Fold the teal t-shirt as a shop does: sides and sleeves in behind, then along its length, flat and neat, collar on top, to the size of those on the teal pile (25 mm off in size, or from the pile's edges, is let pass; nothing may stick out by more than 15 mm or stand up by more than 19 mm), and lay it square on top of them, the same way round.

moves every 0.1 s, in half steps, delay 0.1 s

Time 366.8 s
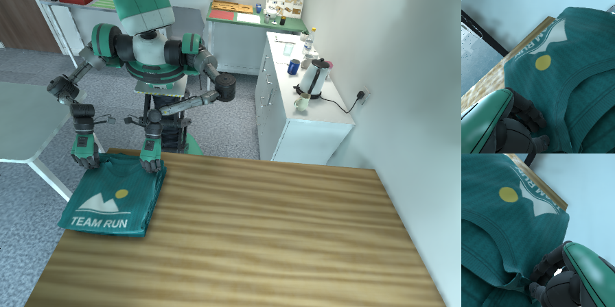C550 R384685380500600500505500400000t515544623i521557625m504557625r487552622l472555609e324658464 L438685381500600499509501600012t515467625i521440626m504439626r487440622l472439609e513629453

Rm501491496 L501484503495500502500t500502500i500497499m500496499r500497500l500496500
L499484502494500500500i500499499m500500499
Rt505526485m501490496r500499500l501499500 L499484502492500499500t500502500i500499499r500497500
L501488503489502500500
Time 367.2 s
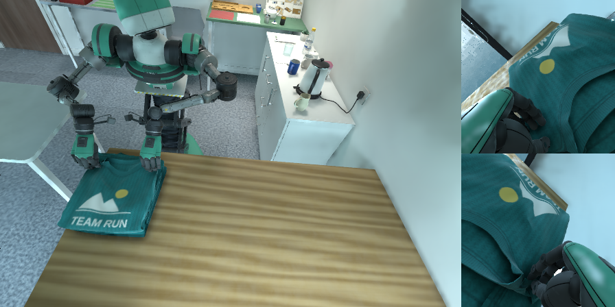C550 R384685380500600500505500400000t515547621i525555625m504557625r487552622l472554609e324658464 L438682381500600495509505599018t515469625i521437625m504435626r487437622l472435609e514628454

L500492504486502503500i500499500l500499500
Rt505526485l500499500 L501494507483502504500
L501494509481502503500t500501500i500499500m500499500r500499500l501498500
L501494509480502502500i500499500
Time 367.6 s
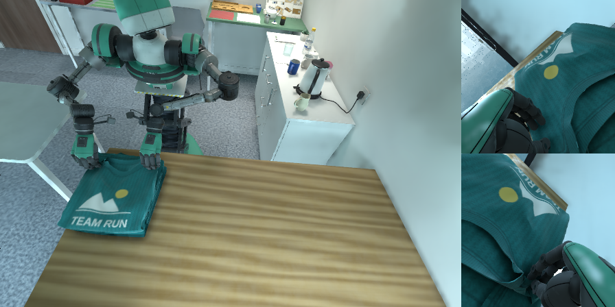C550 R384685380500600500505500400000t515547621i525555625m504556625r487551622l473553609e324658464 L439680382498599484510516598019t515470625i521436625m504436626r487435622l472434609e517630456

L501496509480502502500t500502500i500499500m500498500r500499500
L500496511480502502500i500499500m500499500l500499500
L499498513480500502500i500499500m500499500r500499500e514506512
L499496513480500502500e514508512
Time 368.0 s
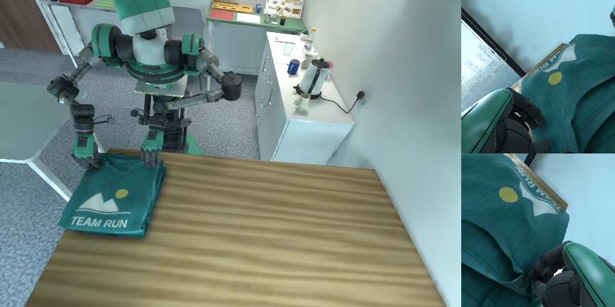C550 R384685380500600500505500400000t515547621i525555625m504556625r487551622l472553609e324658464 L439679383496595470510530595022t514472625i521435625m504435626r487434622l473432609e520632459

L501498513480502502500e513510512
L501502513480502502500e513514512
L502500512480502502500i500499500
L502498512482502501500
